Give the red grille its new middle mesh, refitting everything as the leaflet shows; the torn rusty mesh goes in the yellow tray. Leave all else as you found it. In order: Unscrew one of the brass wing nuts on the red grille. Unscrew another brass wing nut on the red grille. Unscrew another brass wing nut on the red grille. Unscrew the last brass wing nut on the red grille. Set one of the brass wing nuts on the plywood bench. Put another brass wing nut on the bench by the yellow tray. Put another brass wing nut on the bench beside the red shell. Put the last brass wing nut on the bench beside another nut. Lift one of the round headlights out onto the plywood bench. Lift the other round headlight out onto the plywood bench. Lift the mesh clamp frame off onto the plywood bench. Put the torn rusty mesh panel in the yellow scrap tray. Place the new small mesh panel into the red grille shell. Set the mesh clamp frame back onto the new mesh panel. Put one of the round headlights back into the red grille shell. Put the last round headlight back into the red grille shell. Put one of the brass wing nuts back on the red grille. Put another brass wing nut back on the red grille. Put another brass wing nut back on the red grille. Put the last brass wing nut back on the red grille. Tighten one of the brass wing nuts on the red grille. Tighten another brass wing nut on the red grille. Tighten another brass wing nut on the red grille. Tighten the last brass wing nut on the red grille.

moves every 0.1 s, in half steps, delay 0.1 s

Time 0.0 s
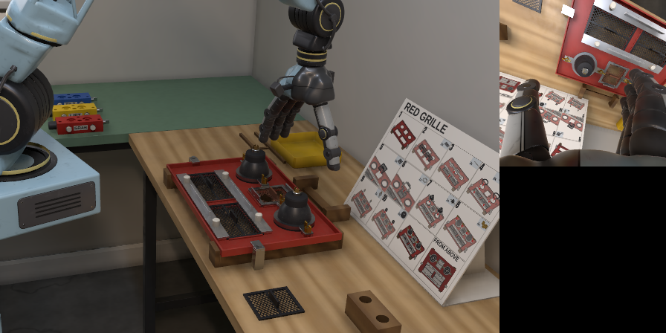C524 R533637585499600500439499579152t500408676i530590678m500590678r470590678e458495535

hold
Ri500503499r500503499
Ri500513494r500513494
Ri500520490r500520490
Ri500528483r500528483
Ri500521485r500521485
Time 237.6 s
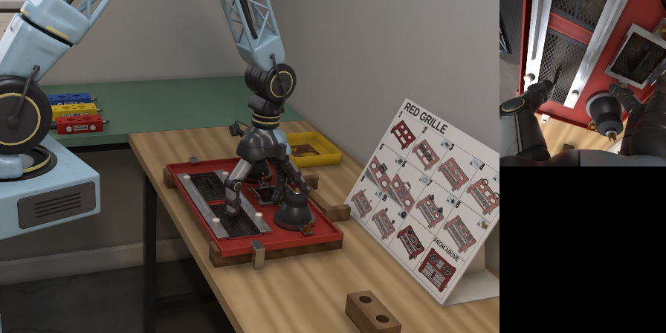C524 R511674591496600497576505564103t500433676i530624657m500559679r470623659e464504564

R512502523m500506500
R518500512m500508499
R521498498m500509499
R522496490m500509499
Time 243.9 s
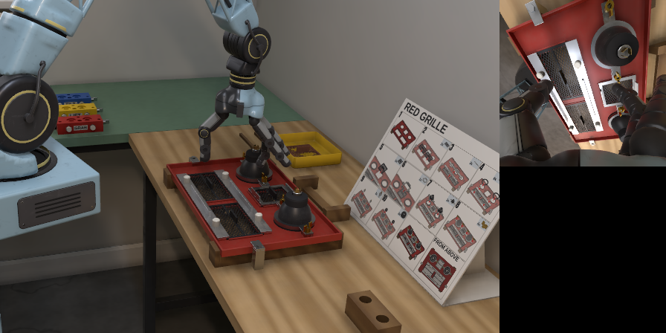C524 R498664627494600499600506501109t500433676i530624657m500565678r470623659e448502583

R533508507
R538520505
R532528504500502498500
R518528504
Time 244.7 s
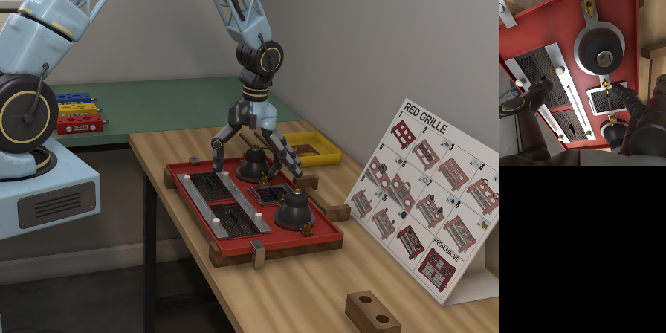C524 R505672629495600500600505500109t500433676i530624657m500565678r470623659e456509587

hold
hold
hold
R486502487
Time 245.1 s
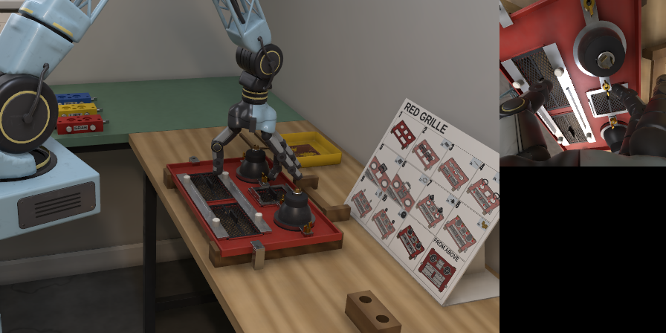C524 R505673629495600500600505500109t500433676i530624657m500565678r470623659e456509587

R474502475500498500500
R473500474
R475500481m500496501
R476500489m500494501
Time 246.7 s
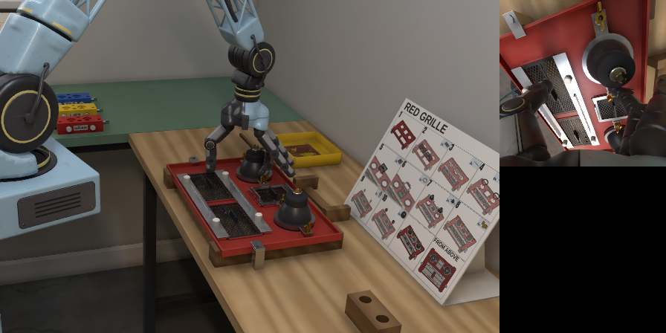C524 R502673633495600500600505501103t500432676i530624657m500559679r470623659e454509590

R507500475m500509499
R498500469m500508499
R491502465m500505499
R484502470
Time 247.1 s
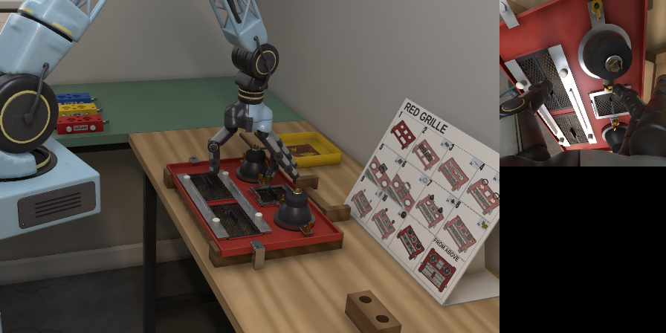C524 R503673629495600500600505502113t500433676i530624657m500569678r470623659e455508587

R478500477m500497500
R476500485m500494501
R478500496m500492501
R482502507m500491502
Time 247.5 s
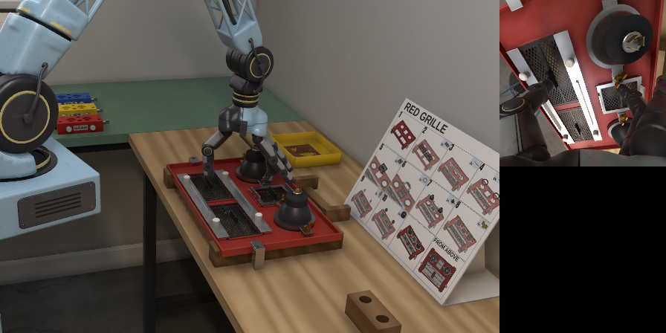C524 R500674624495600500600505501117t500433676i530624657m500574677r470623659e454506585

R486500518m500490502
R495500524m500490502
R503500527
R510500531m500494500
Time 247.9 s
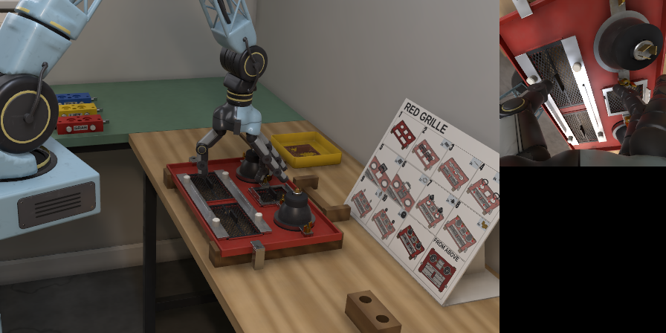C524 R497674626495600500600505500110t500433676i530624657m500566678r470623659e452507587

R515500529
R522500523502498500500m500502500
R524500513m500505500
R524500503m500507500
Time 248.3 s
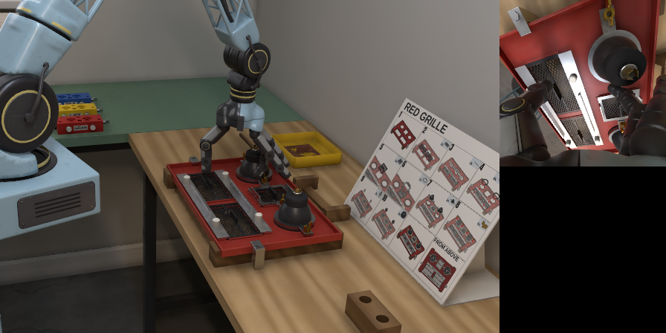C524 R499674632495600500600505500102t500432676i530624657m500558679r470623659e453509589

R520502494m500508499
R513502484m500509499
R507500475m500510499
R500500469m500509499
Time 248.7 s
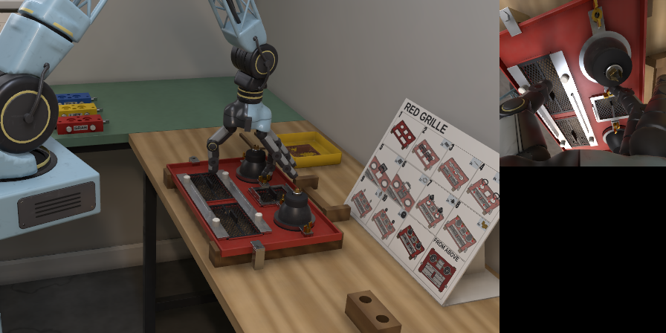C524 R503674632495600501600505501105t500433676i530624657m500561678r470623659e455509589

R491502465m500507499
R484502468
R478500475m500498500
R476500485m500494501
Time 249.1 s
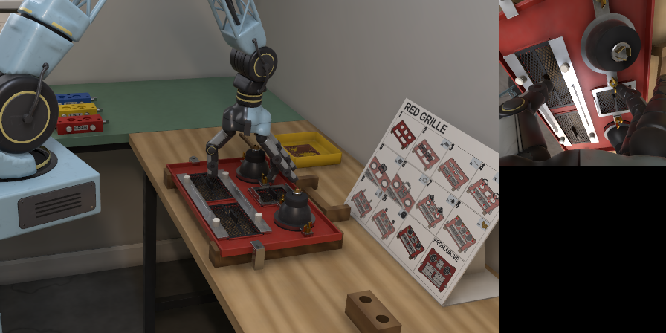C524 R502674626495600501600505502117t500433676i530624657m500574677r470623659e455508586

R478500496m500492501
R482500507m500490502
R487500514m500490502
R493500523m500490502
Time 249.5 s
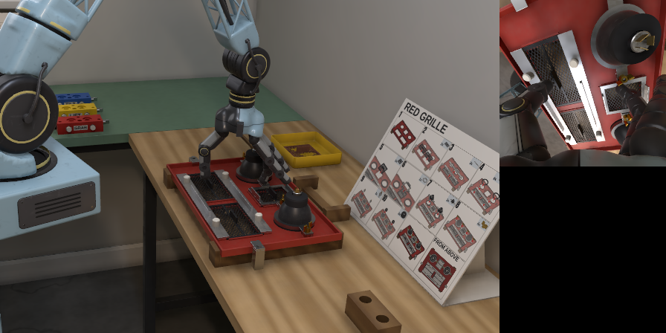C524 R498674624495600501600505501115t500433676i530624657m500572677r470623659e453506585

R500500529m500491501
R510500533
R515502527
R520500522m500501500
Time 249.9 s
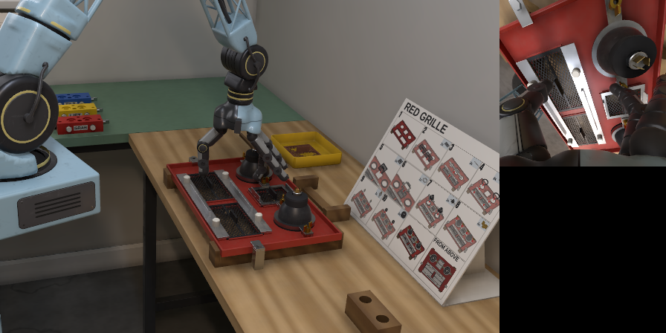C524 R497674629495600500600505500104t500433676i530624657m500560679r470623659e452507588

R524500515m500504500
R525500505m500506500
R521502496m500508499
R513502484m500509499
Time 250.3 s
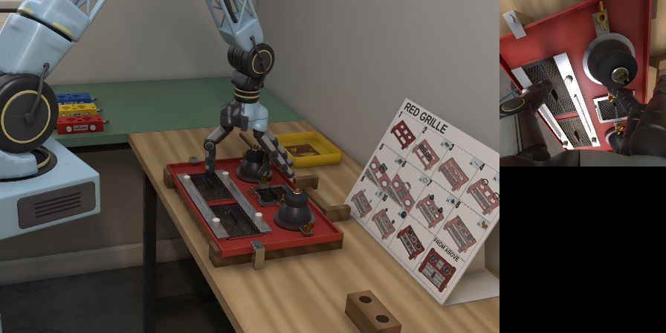C524 R501674633495600500600505501102t500432676i530624657m500558679r470623659e454509590

R509500477m500510499
R502500470m500510499
R493502464m500508499
R484502468
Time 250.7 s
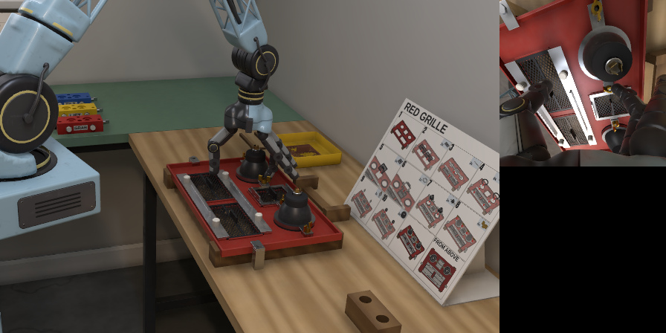C524 R503674629495600501600505502111t500433676i530624657m500567678r470623659e455509587

R480502476m500498500
R479500484m500495501
R479500494m500493501
R479500504m500491502
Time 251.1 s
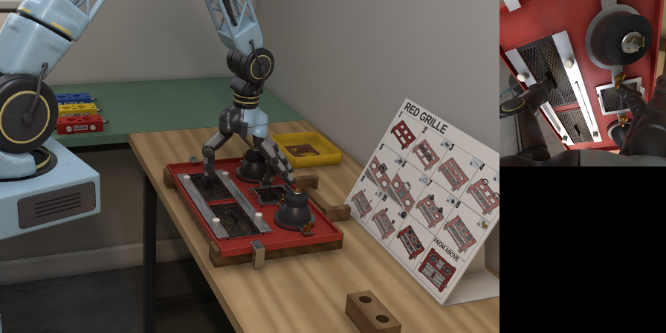C524 R500674624495600501600505501117t500433676i530624657m500574677r470623659e454507585

R485500513m500490502
R493500523m500490502
R500500529m500491501
R508500532m500492501
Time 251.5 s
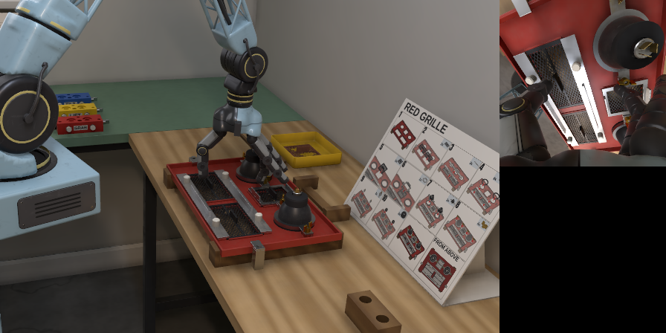C524 R497674626495600500600505500112t500433676i530624657m500568678r470623659e453507586

R515502529m500496500
R522500525m500501500
R524500515m500505499
R522498500m500507499
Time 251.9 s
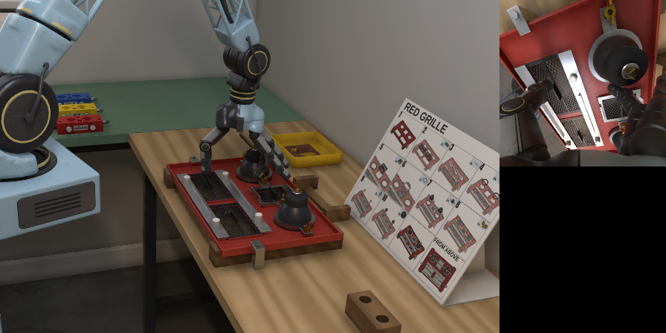C524 R499674632495600500600505500102t500432676i530624657m500558679r470623659e453509589

R516496491m500508499
R510496492m500509499
R505498495m500510499
Rm500511499
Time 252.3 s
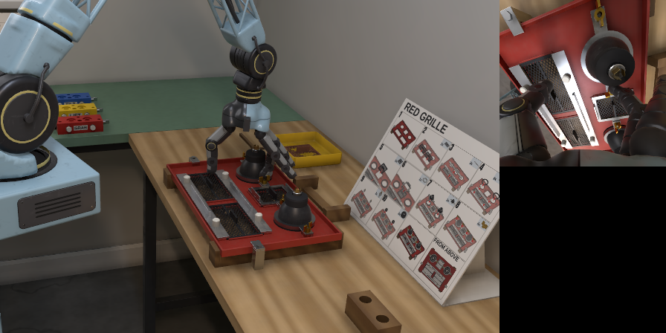C524 R502674632495600501600505501104t500433676i530624657m500560678r470623659e455509589

Rm500510499
Rm500509499
R503500495
R506500491m500506499
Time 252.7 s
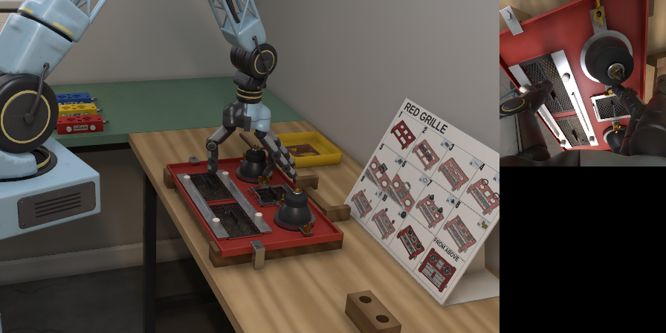C524 R502674632495600501600505501110t500433676i530624657m500566678r470623659e455509589

R509500487
R509500487
R507500487m500503500
R503500486m500501500
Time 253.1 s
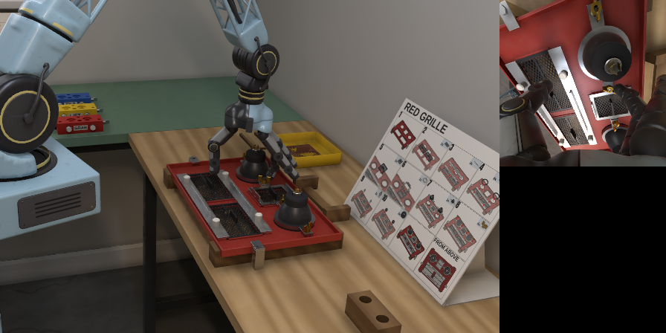C524 R504674630495600501600505501113t500433676i530624657m500570677r470623659e456509588

R501500486m500499500
R499500485m500498501
R496500487m500497501
R494500489m500496501
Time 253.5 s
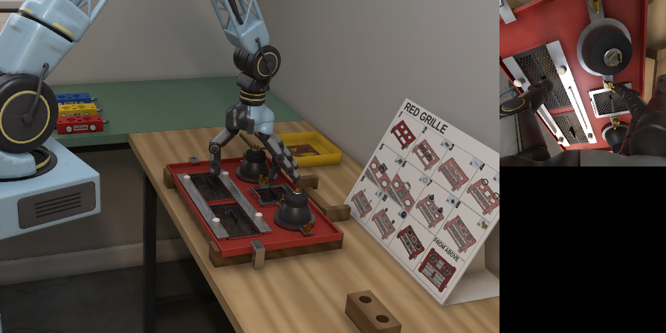C524 R504674628495600501600505501114t500433676i530624657m500570677r470623659e456509587

R494500489m500495500
R492500488m500494500
R490498490m500493501
R487498491m500492501
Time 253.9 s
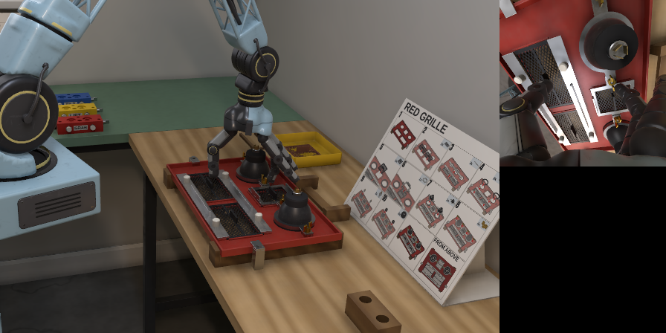C524 R503674626495600501600505502114t500433676i530624657m500571677r470623659e455508586

R487500493m500490501
R502500500500500500500m500488501
R504498499m500487501
Rm500487501
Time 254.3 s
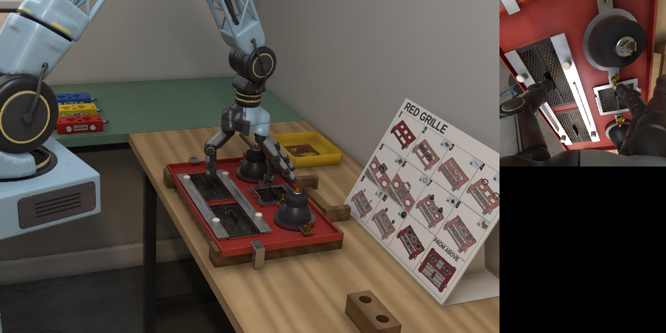C524 R502674625495600501600505502114t500433676i530624657m500570677r470623659e455507585

hold
Rm500488501
hold
R496500497498502500500m500487501
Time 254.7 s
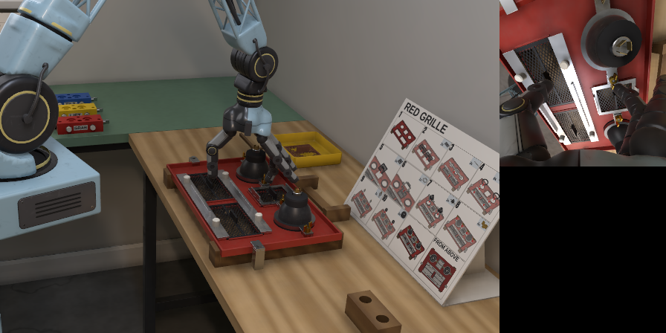C524 R503674625495600501600505502112t500433676i530624657m500568678r470623659e455507585

R493500496498504502500
R487498495498504502500m500487501
R483498495m500486501
R480500496
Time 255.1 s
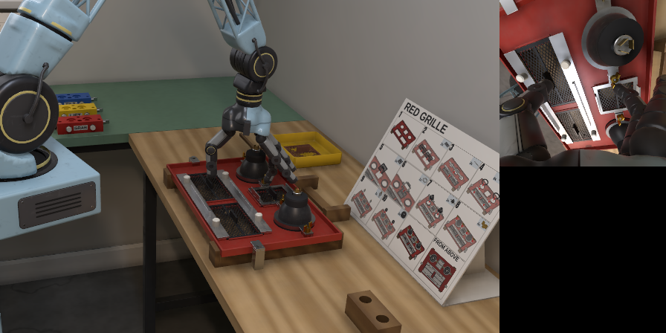C524 R502674625495600500600505500112t500433676i530624657m500568678r470623659e455507586

Rm500485501
Rm500483501
Rm500482501
Rm500481501
Rm500480501
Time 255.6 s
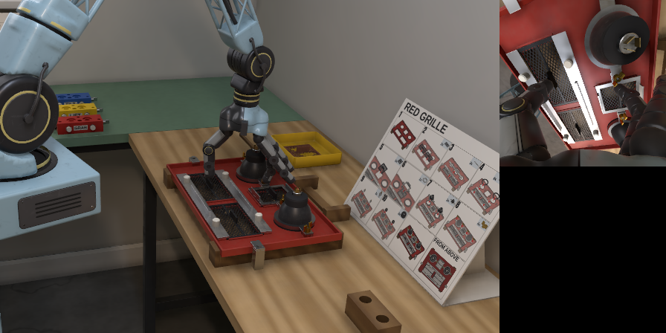C524 R501674624495600500600505500113t500433676i530624657m500570677r470623659e454507586

R500498500m500479501
R508496502m500479501
R509492506m500480501
R506484509
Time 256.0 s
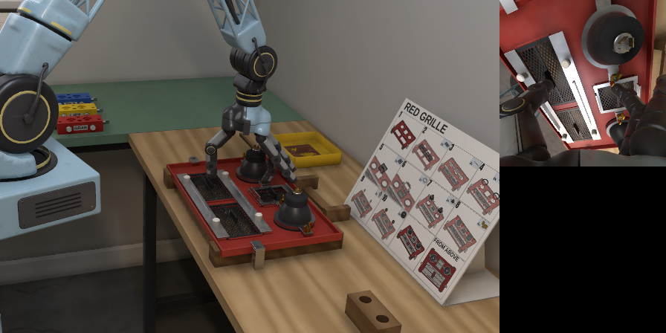C524 R502673625495600500600505500107t500433676i530624657m500563678r470623659e454507586

R500468510500500500500
R493454513500498500500m500489500
R490448518500486500500m500499500
R489446524500474500500m500512500
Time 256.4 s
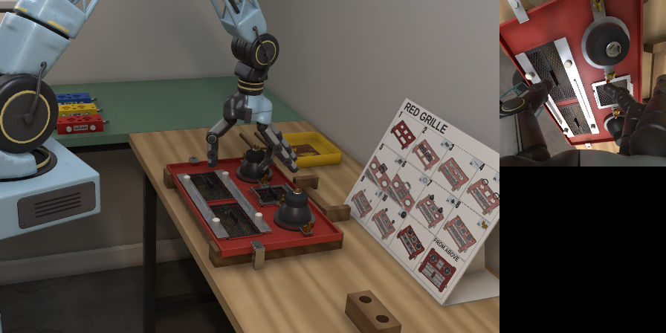C524 R502666627495600500600505501094t500432676i530624657m500550679r470623659e451505584

R484450531500468500500m500515500
R480456537500466500500m500512499
R480472539500466502500
R482486537500468502500
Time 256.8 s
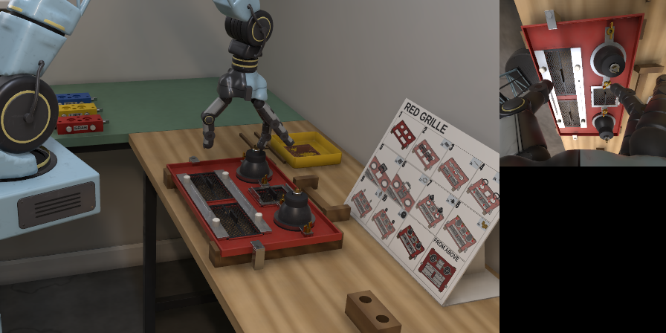C524 R498655634495600499597505526108t500432676i530624657m500564678r470623659e446500581

R483496535500468500500
R481502535500466500500
R480520537500468500500
R482538537500468500500
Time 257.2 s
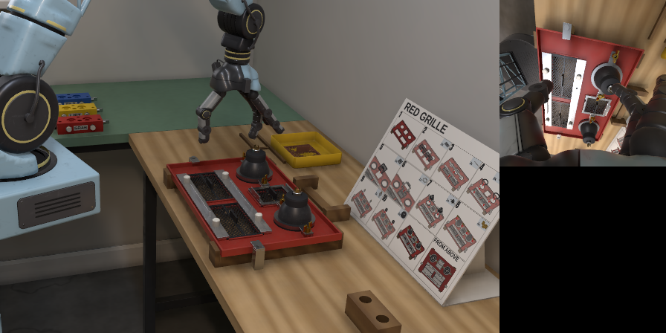C524 R494655642495600497587506549109t500433676i530624657m500565678r470623659e445501583

R484544529500474500500
R488540520500482500500
R494524511500490500500
R499508504
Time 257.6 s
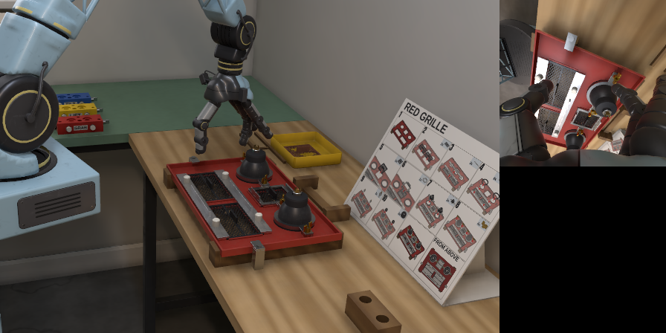C524 R491664647496600496577506564109t500433676i530624657m500565678r470623659e449506589

hold
hold
R523506507
R545512511502500500500
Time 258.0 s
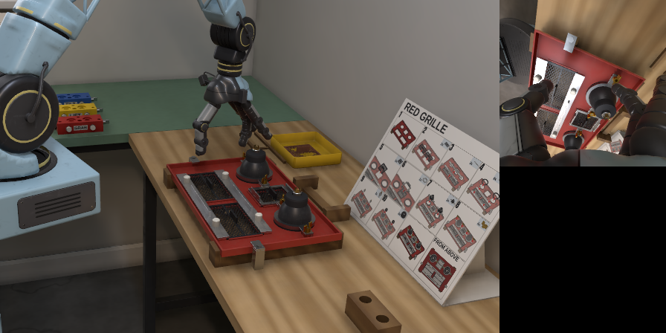C524 R491664648496600496577506564109t500433676i530624657m500565678r470623659e449507590

R539526510
R520536504
R504536501
R502528500
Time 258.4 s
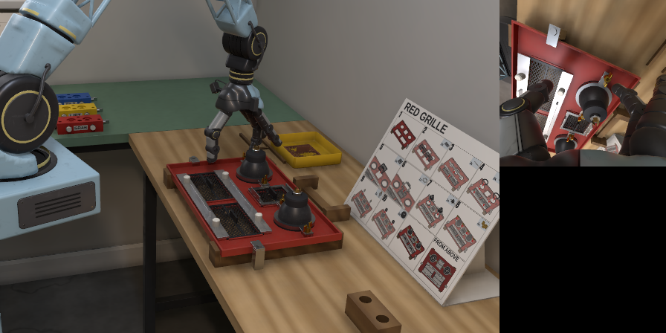C524 R498671650495600496577506564109t500433676i530624657m500565678r470623659e455512593

R500514500
hold
hold
hold
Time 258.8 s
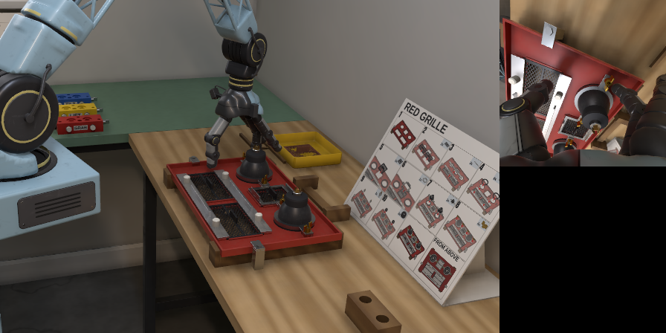C524 R498673650496600497577506564109t500433676i530624657m500565678r470623659e456514594

R491500482
R482500466500498500500
R482498468
R482498480500500500500
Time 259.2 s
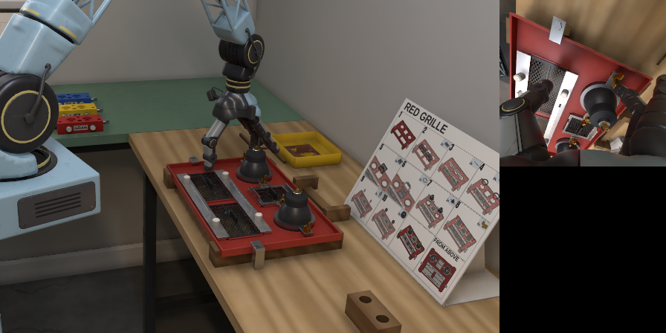C524 R496673645496600497576505565113t500433676i530624657m500569678r470623659e455512593

R481500492m500496501
R479500502m500495501
R481500515
R483500523m500494501
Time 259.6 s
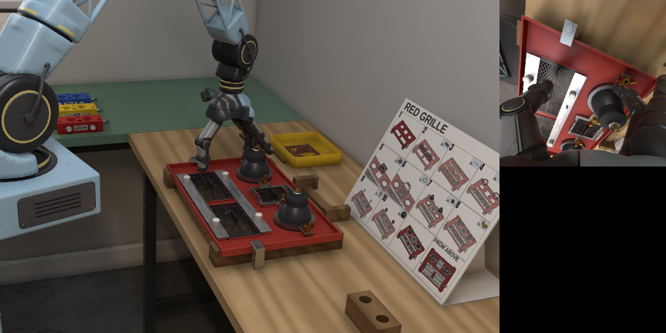C524 R492673644496600497577505564112t500433676i530624657m500568678r470623659e453510592

R488500528
R494500531
R502500533
R509502528m500504499
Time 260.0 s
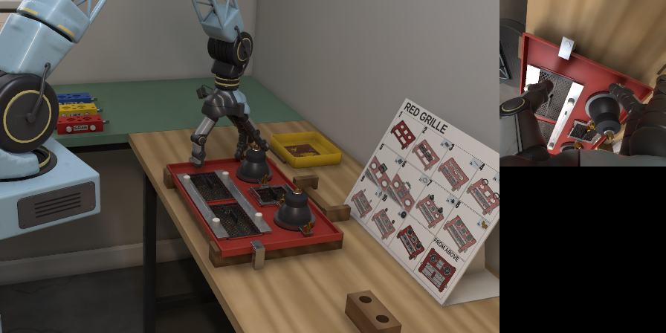C524 R489673650496600497577505564103t500433676i530624657m500559679r470623659e452511594

R515502517m500506499
R519500508m500508499
R521500498m500509499
R521500488m500509499
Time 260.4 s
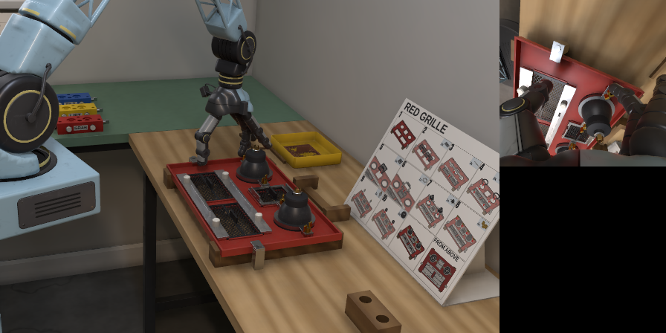C524 R492673653496600497576505565105t500432676i530624657m500561678r470623659e453513596

R519500477m500508499
R516500469m500506499
R509502465
R501500465m500498501
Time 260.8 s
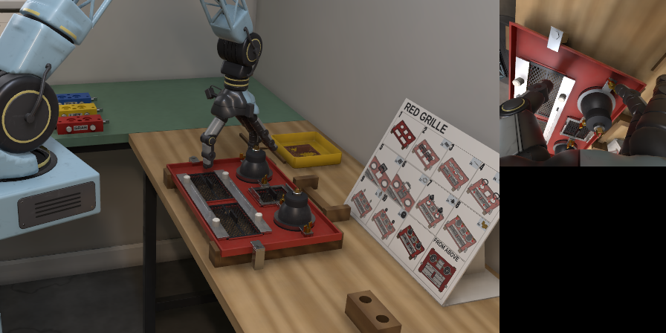C524 R496673649496600497576505565116t500433676i530624657m500572677r470623659e455513594

R493500472m500495501
R487500481m500492502
R482500490m500491501
R480500500m500490501
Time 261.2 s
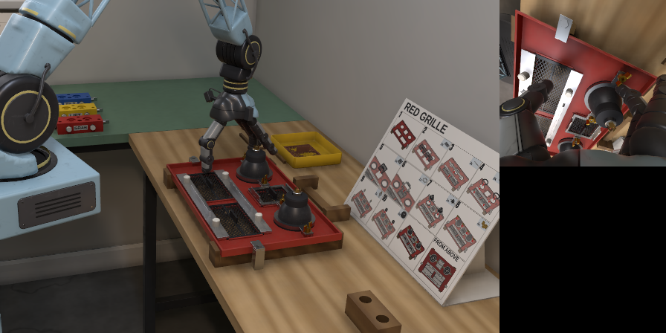C524 R494674644496600497576505564116t500433676i530624657m500572677r470623659e455511592

R481500513m500490501
R484500521m500491501
R486500528
R491500533
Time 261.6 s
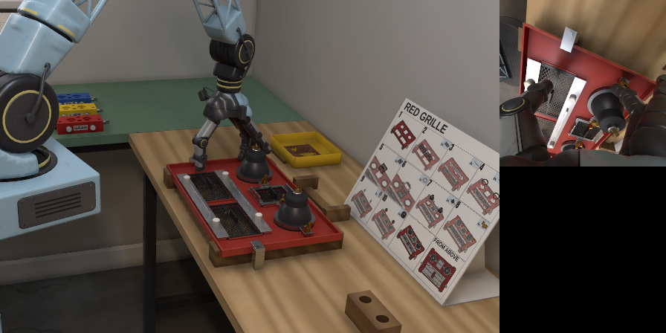C524 R490674646496600497577505564106t500433676i530624657m500562678r470623659e453510593

R500500533
R507500528m500504500
R515502519m500506500
R518502510m500508500
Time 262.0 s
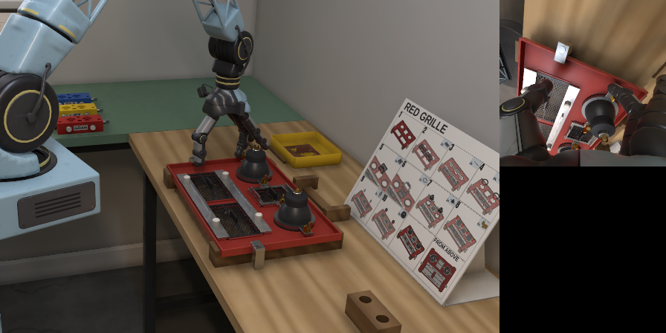C524 R490673653496600497576505564102t500432676i530624657m500558679r470623659e452512596

R521500498m500509500
R521500488m500510499
R519500477m500509499
R516500469m500507499
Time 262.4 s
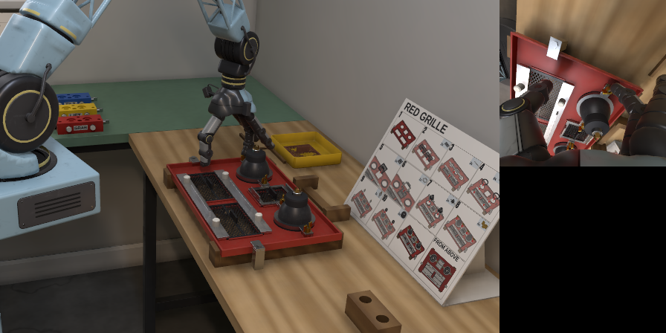C524 R494674652496600497576505565109t500433676i530624657m500565678r470623659e454513596

R509502465m500503499
R503502466m500498500
R493500472m500495500
R488500479m500493501
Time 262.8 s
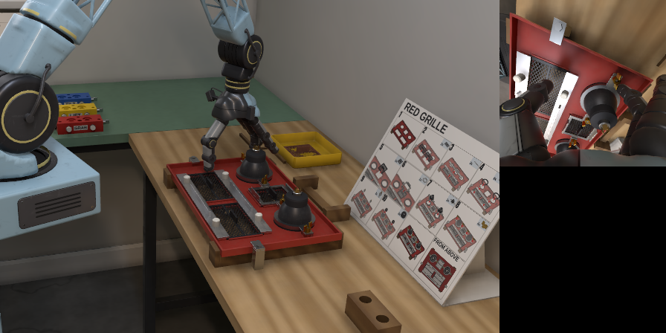C524 R496674646496600497576505565117t500433676i530624657m500574677r470623659e455512593

R482500488m500491501
R480500498m500491501
R480500510m500490501
R482500521m500491501
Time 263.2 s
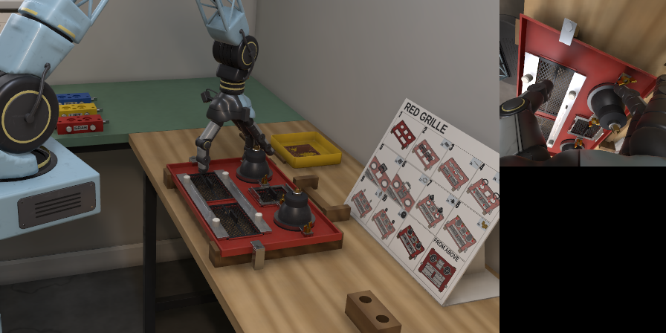C524 R492674644496600497576505564113t500433676i530624657m500569677r470623659e454511592

R486500528
R492500531m500495501
R500500533m500500501
R507500528m500503500
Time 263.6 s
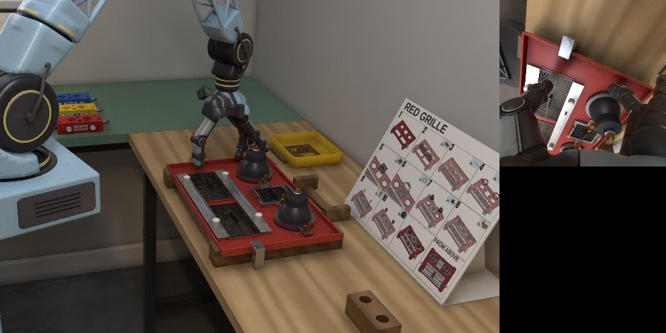C524 R490674649496600497577505564102t500432676i530624657m500558678r470623659e452511595

R512500521m500506500
R518500512m500508500
R520502500m500509499
R522500490m500510499
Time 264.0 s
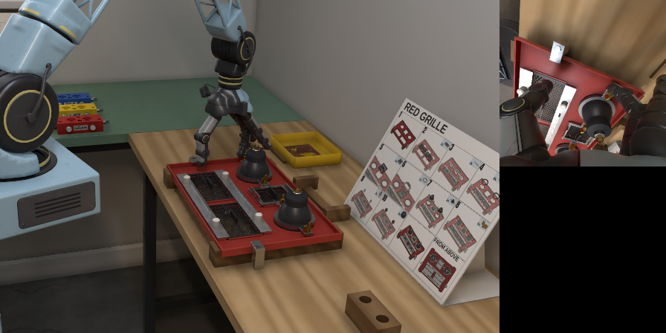C524 R492674653496600497576505565103t500432676i530624657m500559679r470623659e453513597

R520500480m500510499
R516500471m500509499
R511502465
R503502466
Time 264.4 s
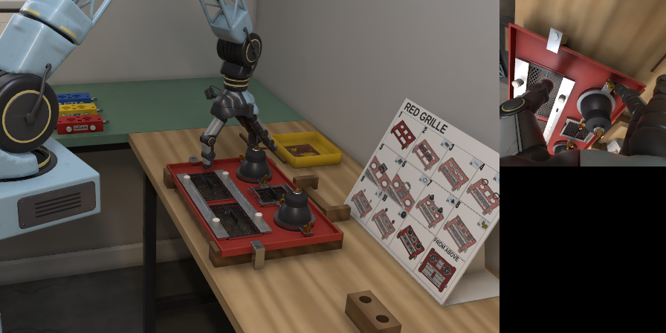C524 R495674649496600497576505565116t500433676i530624657m500572677r470623659e455513595

R496500471m500496500
R488500477m500493501
R484500487m500491501
R480500496m500490501
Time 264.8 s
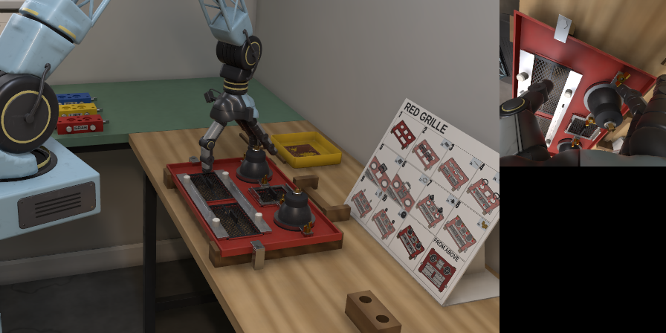C524 R494674644496600497576505565117t500433676i530624657m500573677r470623659e455511592

R480500510m500490501
R482500519m500491501
R487500526m500492501
R489500533m500496501
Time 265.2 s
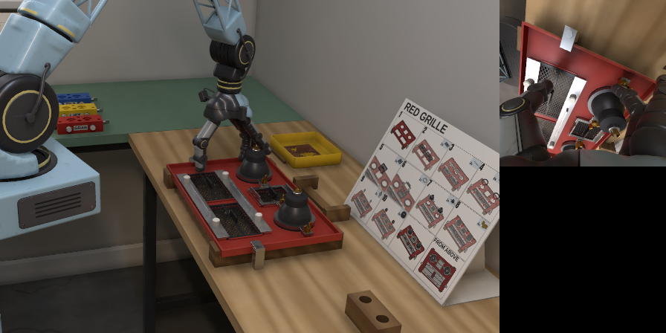C524 R491674646496600497577505564108t500433676i530624657m500563678r470623659e453511593

R497500534m500500501
R504502529m500504500
R512502521m500507500
R518500512m500508500
